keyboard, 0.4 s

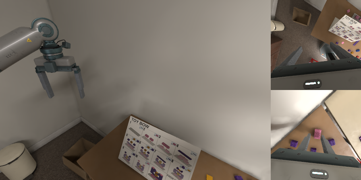R 738 758 223, 0 100 0, 9 0 -100, 48. L -303 290 458, 0 100 0, 100 0 -2, 128. Base. Camera 1569, 0 50 87, 100 0 0

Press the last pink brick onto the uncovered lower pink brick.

R> d1 s2
